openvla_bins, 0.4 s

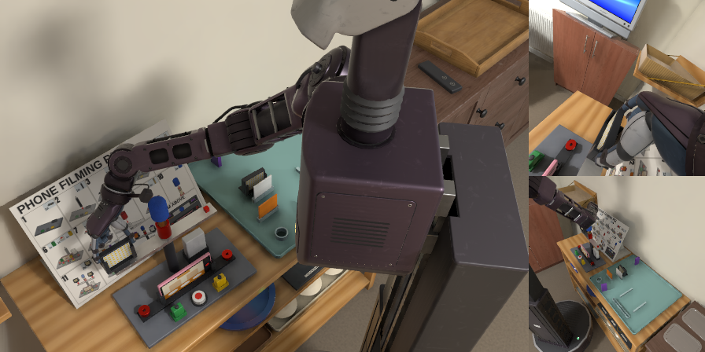R -323 158 1136, 16 79 60, -78 47 -41, 48, tips 12 -2 104, 12 80 106, 6 38 53, -8 36 47, -18 35 43. Base. Camera 1184, -1 -65 -76

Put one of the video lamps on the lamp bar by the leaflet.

129 130 129 128 128 128 113 128 115 128 128 138 128 128 128 128 128 128 128 128 128 128 128 128 128
